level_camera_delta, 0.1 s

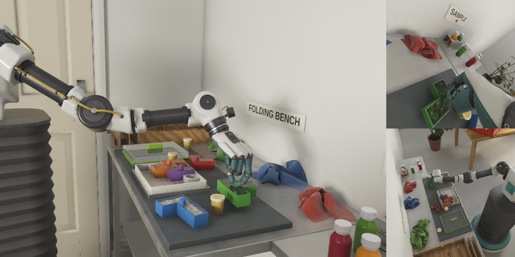R 130 335 898, 0 100 0, 77 0 -63, 9, tips 14 33 125, 24 56 125, 6 58 125, -10 40 61, -21 40 55. Base. Camera 421, 1 21 98, 100 -3 0

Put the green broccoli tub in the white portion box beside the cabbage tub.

R500460504500496500491t501506498i499497500m500498499r500501500l500500499 B500500500
